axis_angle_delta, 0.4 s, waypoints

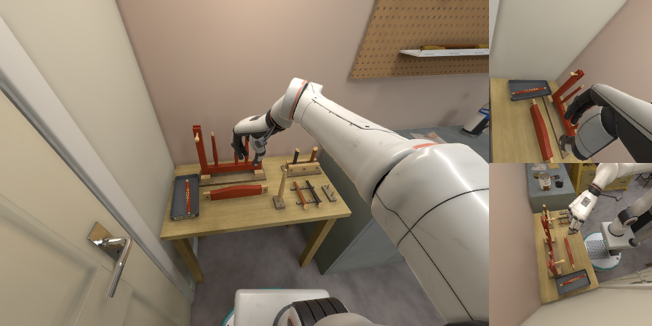R 513 141 279, 13 -2 -99, 69 72 8, 36, tips 21 38 177, 34 95 178, 9 95 178, -14 57 93, -30 56 85. Base. Head 0 41. Camera 25 157 680, 75 0 -66, 0 -100 0

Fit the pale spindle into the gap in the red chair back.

position: 0.2 -12.9 -0.8; rotation: 0.10 0.27 -0.96 22.2; gripper: 3.6; thumb: 0.0 0.0 0.0; index: -0.1 0.1 -0.1; ring: 0.0 0.0 -0.1; little: 0.0 0.0 0.0
base: 0.0 0.0 0.0
head: -0.1 0.0
